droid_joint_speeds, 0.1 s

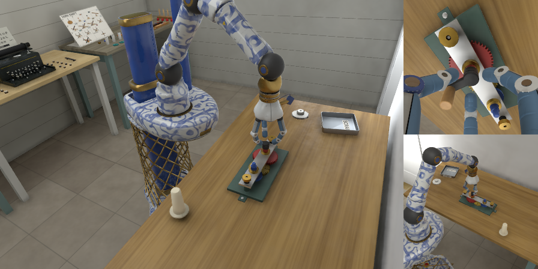R joints -16 28 -8 99 4 54 43, 524 74 943, 0 -1 -100, 79 -61 0, 36, tips 0 -26 146, 22 13 146, -23 13 146. Torso joints 517. Base. Camera 1027 -524 1504, -68 46 -57, 60 79 -8

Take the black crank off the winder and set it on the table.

[0.01, 0.07, 0.01, 0.03, 0.01, -0.10, -0.01, 0.78, 0.000, 0.026, 0.000, -0.022, -0.010, -0.001, 0.028, -0.017, -0.001, 0.000, 0.000, 0.000, 0.00]
